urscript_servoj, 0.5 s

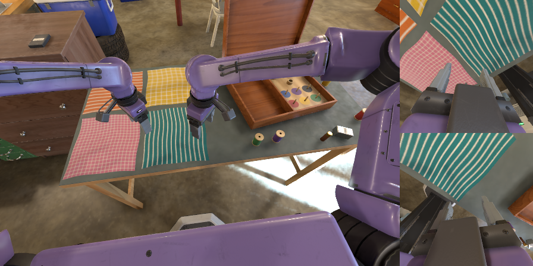R joints 123 26 63 109 -40 -86 46, 432 -56 128, 0 0 -100, 77 -63 0, 70. L joints 133 31 41 106 -37 -74 22, 485 159 107, 0 0 -100, -76 -65 0, 70. Torso joints 679. Base. Camera 119 -8 581, 53 -6 -84, -12 -99 0
servoj([2.1383, 0.4614, 1.1063, 1.9002, -0.6956, -1.4975, 0.7976]) # right
rq_move(65) # right
servoj([2.3277, 0.5438, 0.7236, 1.8523, -0.6446, -1.2846, 0.3818]) # left
rq_move(65) # left
set_torso([0.679])
set_base([0.000, 0.000, 0.0000])

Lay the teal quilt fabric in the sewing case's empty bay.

servoj([1.9430, 0.3909, 1.1665, 1.7372, -0.8199, -1.5153, 0.4147]) # right
servoj([2.1902, 0.5305, 0.8000, 1.8068, -0.7406, -1.2822, 0.0840]) # left
set_torso([0.680])
set_base([0.000, 0.000, 0.0001])
